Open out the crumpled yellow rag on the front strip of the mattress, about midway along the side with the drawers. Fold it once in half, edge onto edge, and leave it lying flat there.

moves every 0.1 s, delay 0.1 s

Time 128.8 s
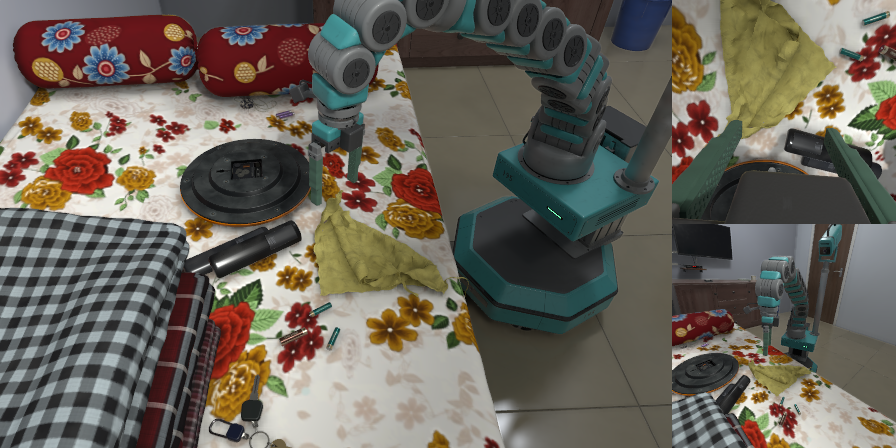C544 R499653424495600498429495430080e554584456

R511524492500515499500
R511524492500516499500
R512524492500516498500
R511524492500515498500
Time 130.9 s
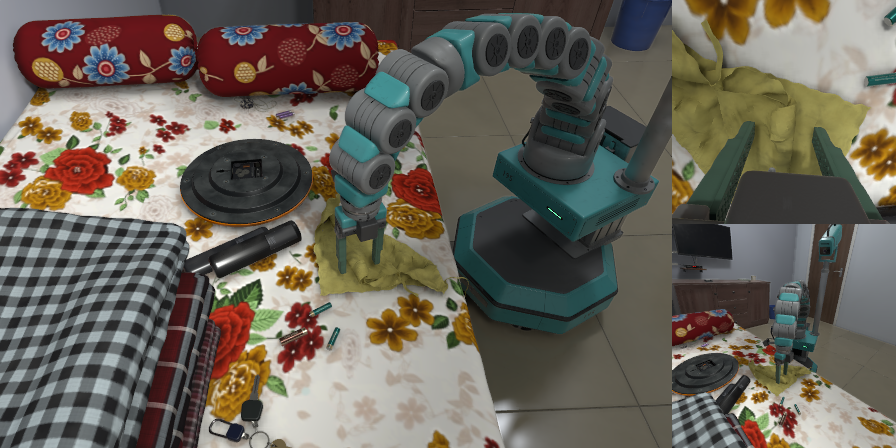C544 R510688411501600500406501465052e554597447

R500504498
R500501499500499501500
hold
hold
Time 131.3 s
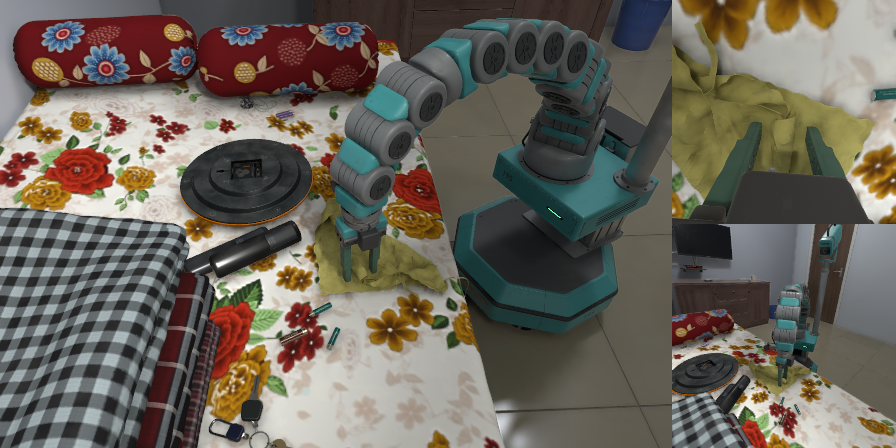C544 R510691410501600500408501462043e554599446

hold
R500499501500500500486
hold
hold
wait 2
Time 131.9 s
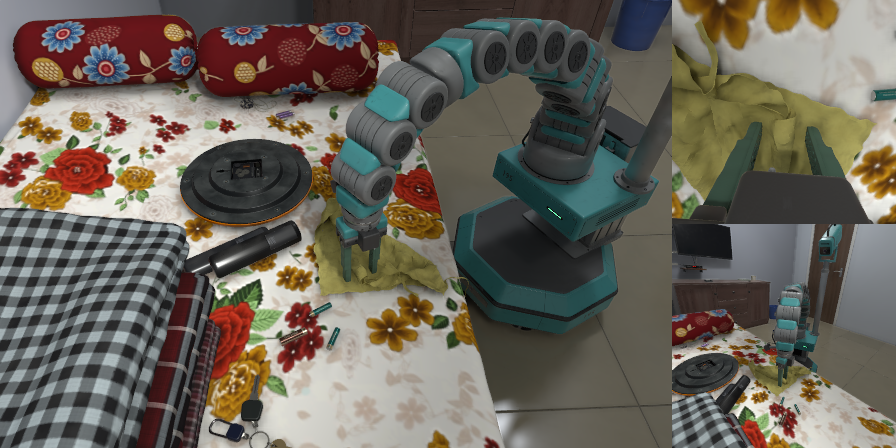C544 R510691410500600500408500461037e554598446

hold
R500499501499500500486
hold
hold
